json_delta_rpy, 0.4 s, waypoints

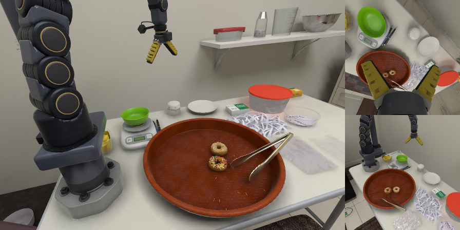R 283 287 282, 2 9 -100, 85 52 6, 88. Camera 159 -369 395, 19 86 -47, 97 -25 -6

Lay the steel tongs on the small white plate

{"arm": {"position": {"x": 22.9, "y": -14.6, "z": -8.1}, "rotation": {"roll": 1.8, "pitch": -0.1, "yaw": -4.0}, "grip": 0.55}}
